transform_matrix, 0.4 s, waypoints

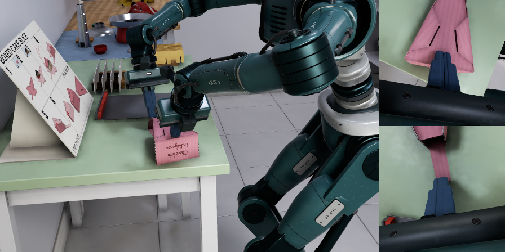R 451 -24 48, -11 31 -94, 93 37 1, 0. L 380 169 77, 22 -59 -78, -93 -35 0, 0. Base. Camera 321 1264 555, 2 -92 -39, -100 -1 -4
right matrix: -0.351 0.930 -0.113 0.451 0.876 0.369 0.312 -0.024 0.332 0.011 -0.943 0.048; gripper: 0.000
left matrix: 0.275 -0.935 0.225 0.380 -0.728 -0.355 -0.586 0.169 0.628 -0.003 -0.778 0.077; gripper: 0.000
base: 0.000 0.000 0.000

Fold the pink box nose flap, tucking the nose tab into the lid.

right matrix: -0.368 0.930 -0.015 0.456 0.928 0.368 0.047 -0.038 0.050 0.003 -0.999 0.023; gripper: 0.003
left matrix: 0.280 -0.935 0.219 0.379 -0.732 -0.355 -0.582 0.169 0.621 0.002 -0.783 0.074; gripper: 0.005
